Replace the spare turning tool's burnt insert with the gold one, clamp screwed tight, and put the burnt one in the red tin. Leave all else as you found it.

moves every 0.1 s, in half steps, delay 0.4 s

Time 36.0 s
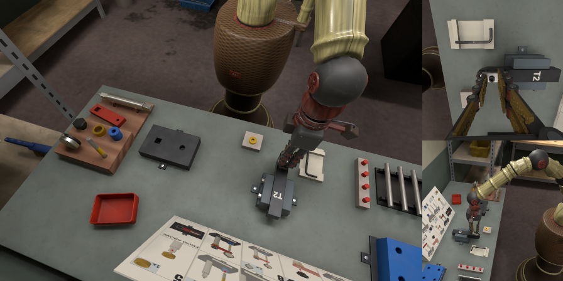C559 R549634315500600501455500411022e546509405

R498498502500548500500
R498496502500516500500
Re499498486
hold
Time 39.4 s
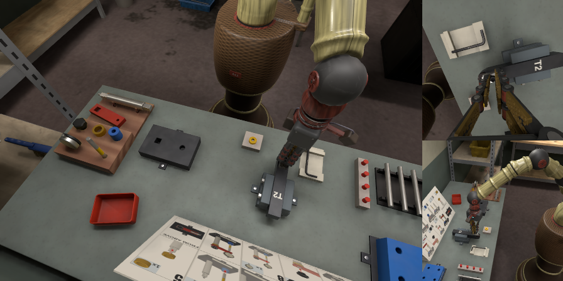C559 R549634315500600500469500405010e546508404

R498496498498386500500
R500496498498386498500
R500496498498386498500
R500496498498386500500
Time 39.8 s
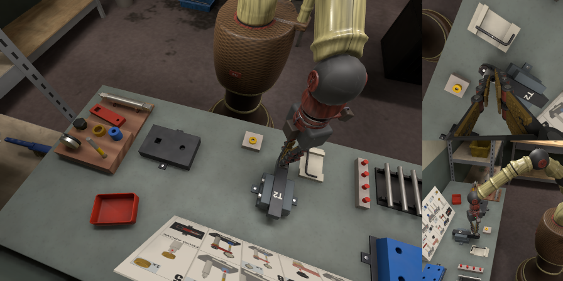C559 R549634316500600501544501410010e546508404

R500496498498386500500
R500496498498386500500
R500496498498386498500
R502496500498386498500
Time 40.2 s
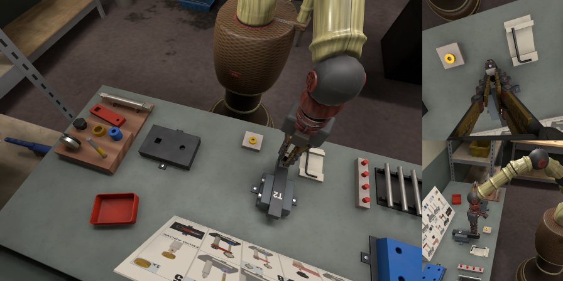C559 R549634315500600501594500467010e546508404

R502496500498386498500
R502496500498386500500
R502496500498386500500
R502496500498386498500
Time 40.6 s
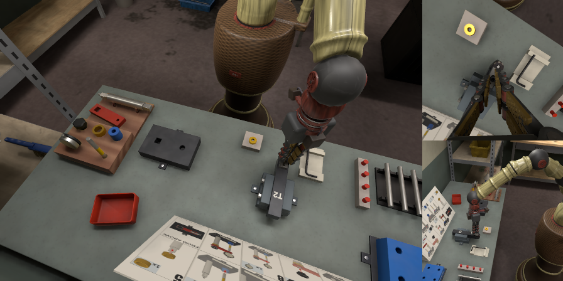C559 R549634315500600501591500542010e546508404

R500496502498386498500
R500496502498386498500
R500496502498386500500
R500496502498388500500
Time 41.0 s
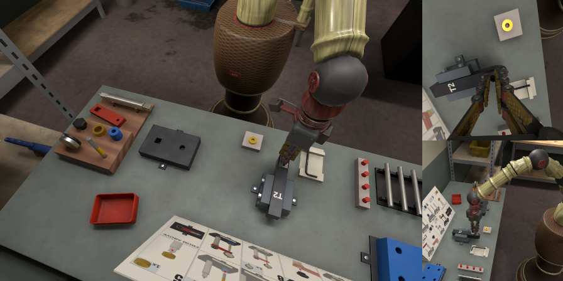C559 R549634315499600501544500590010e546508404

R500496502498388500500
R500496502500394500500
R498496502500430500500
hold
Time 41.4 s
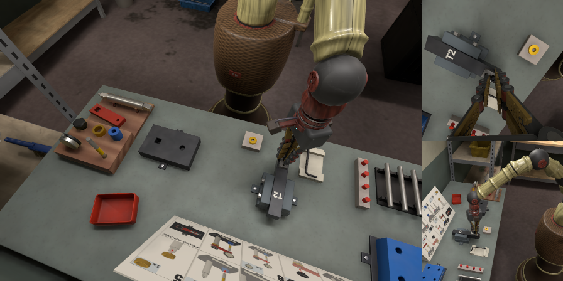C559 R549634315500600500468500595010e546508405

hold
hold
R498496502500500500512
Re499500488
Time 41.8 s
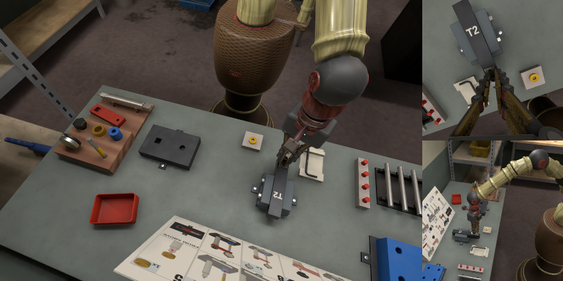C559 R549634315500600500420500560010e546508405

hold
hold
hold
hold
hold
